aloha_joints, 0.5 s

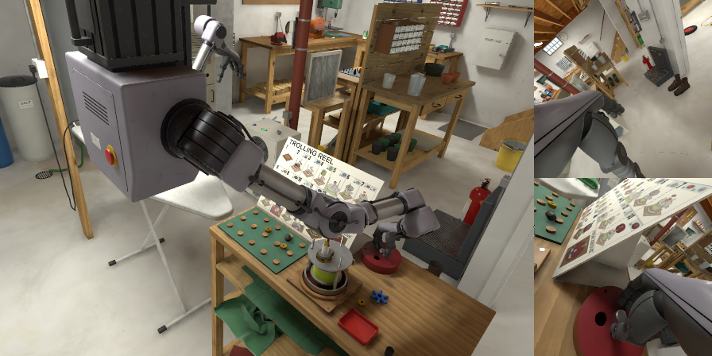R joints 44 20 43 50 -80 -78, 608 -376 38, 0 0 -100, 50 87 0, 29, tips 15 25 125, 22 69 126, 5 69 126, -11 40 66, -27 38 59. L joints 53 27 97 28 -112 3, 593 425 416, 0 0 -100, -100 0 0, 96, tips 15 12 123, 26 -105 124, 5 -106 125, -16 -106 122, -40 -102 103. Torso joints 804. Base. Camera -312 -718 805, 62 60 -51, 73 -68 7
[0.924, 0.473, 1.689, 0.492, -1.953, 0.057, 1.00, 0.015, 0.012, 0.123, 0.026, -0.105, 0.124, 0.005, -0.106, 0.125, -0.016, -0.106, 0.122, -0.040, -0.102, 0.103, 0.767, 0.351, 0.749, 0.881, -1.395, -1.370, 0.30, 0.015, 0.025, 0.125, 0.022, 0.069, 0.126, 0.005, 0.069, 0.126, -0.011, 0.040, 0.066, -0.027, 0.038, 0.059, 0.804, 0.000, 0.000, 0.000]

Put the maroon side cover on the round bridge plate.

[0.924, 0.474, 1.689, 0.492, -1.953, 0.058, 1.00, 0.015, 0.012, 0.123, 0.026, -0.105, 0.124, 0.005, -0.106, 0.125, -0.016, -0.106, 0.122, -0.040, -0.102, 0.103, 0.764, 0.351, 0.756, 0.881, -1.394, -1.368, 0.16, 0.015, 0.032, 0.125, 0.021, 0.062, 0.126, 0.005, 0.062, 0.126, -0.011, 0.041, 0.066, -0.027, 0.038, 0.059, 0.804, 0.000, 0.000, 0.000]
